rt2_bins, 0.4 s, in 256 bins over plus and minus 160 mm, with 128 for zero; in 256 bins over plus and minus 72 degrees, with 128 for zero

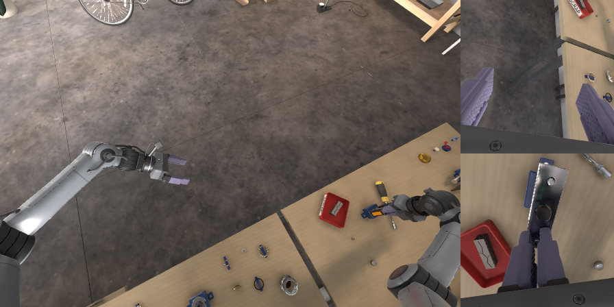R 287 -672 149, 0 0 -100, -70 -72 0, 9. L 462 171 260, -4 -80 -59, -89 -24 38, 94. Base. Camera 219 -2 972, 40 -2 -92, -4 -100 0

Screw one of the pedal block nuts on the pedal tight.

0 128 128 126 128 128 70 255 128 128 128 128 128 128 0 128 128 128
